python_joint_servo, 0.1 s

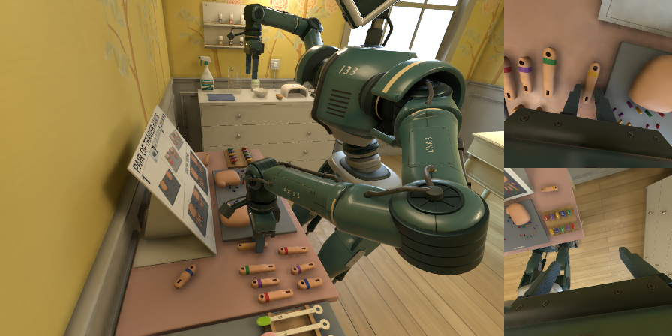R joints 36 119 -14 123 124 -96 22, 260 -404 333, 0 0 -100, 0 -100 0, 110. L joints 73 54 -98 119 70 -76 65, 365 208 18, 0 -1 -100, -4 -100 1, 27. Torso joints 391. Base. Camera 495 621 488, -21 -84 -50, -97 22 4
right.servo_j([0.626, 2.085, -0.247, 2.152, 2.158, -1.682, 0.389])
right.gripper.move(0.110)
left.servo_j([1.266, 0.948, -1.702, 2.072, 1.229, -1.327, 1.141])
left.gripper.move(0.027)
torso.move(0.391)
base.move(0.000, 0.000, 0.000)

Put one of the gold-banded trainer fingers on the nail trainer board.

left.gripper.move(0.000)
